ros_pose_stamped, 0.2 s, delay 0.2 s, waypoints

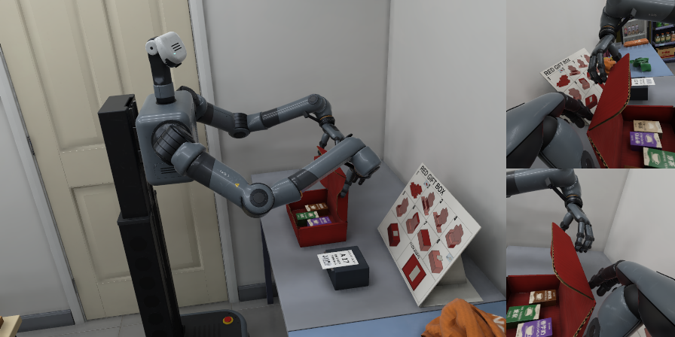R 636 -104 1003, -29 30 -91, 53 84 11, 84, tips 16 -4 124, 28 97 125, 6 97 125, -17 96 121. L 628 139 1003, -27 -32 -91, -59 80 -11, 82, tips 17 2 124, 28 -97 125, 6 -96 125, -17 -96 121. Base. Camera 257 -1491 1770, 4 90 -43, 99 -8 -8
right_pose: {position: {x: 0.6358, y: -0.1038, z: 1.0033}, orientation: {x: -0.258, y: -0.942, z: -0.109, w: 0.186}}
right_gripper: {position: 0.0841}
right_thumb: {thumb_x: 0.0165, thumb_y: -0.0040, thumb_z: 0.1239}
right_index: {index_x: 0.0281, index_y: 0.0965, index_z: 0.1251}
right_middle: {middle_x: 0.0056, middle_y: 0.0967, middle_z: 0.1247}
right_ring: {ring_x: -0.0170, ring_y: 0.0963, ring_z: 0.1211}
left_pose: {position: {x: 0.6282, y: 0.1393, z: 1.0031}, orientation: {x: 0.292, y: -0.932, z: 0.115, w: 0.179}}
left_gripper: {position: 0.0820}
left_thumb: {thumb_x: 0.0165, thumb_y: 0.0020, thumb_z: 0.1237}
left_index: {index_x: 0.0281, index_y: -0.0967, index_z: 0.1253}
left_middle: {middle_x: 0.0056, middle_y: -0.0962, middle_z: 0.1247}
left_ring: {ring_x: -0.0170, ring_y: -0.0961, ring_z: 0.1208}
base: {forward: 0.0000, left: 0.0000, turn_left: 0.000}

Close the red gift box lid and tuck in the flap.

right_pose: {position: {x: 0.6071, y: -0.0864, z: 0.9983}, orientation: {x: -0.383, y: -0.886, z: -0.181, w: 0.188}}
right_gripper: {position: 0.0694}
right_thumb: {thumb_x: 0.0167, thumb_y: 0.0008, thumb_z: 0.1236}
right_index: {index_x: 0.0270, index_y: 0.0893, index_z: 0.1249}
right_middle: {middle_x: 0.0056, middle_y: 0.0896, middle_z: 0.1247}
right_ring: {ring_x: -0.0168, ring_y: 0.0886, ring_z: 0.1211}
left_pose: {position: {x: 0.6017, y: 0.1214, z: 0.9981}, orientation: {x: 0.418, y: -0.871, z: 0.188, w: 0.176}}
left_gripper: {position: 0.0694}
left_thumb: {thumb_x: 0.0168, thumb_y: -0.0022, thumb_z: 0.1244}
left_index: {index_x: 0.0273, index_y: -0.0887, index_z: 0.1249}
left_middle: {middle_x: 0.0056, middle_y: -0.0889, middle_z: 0.1245}
left_ring: {ring_x: -0.0163, ring_y: -0.0887, ring_z: 0.1208}
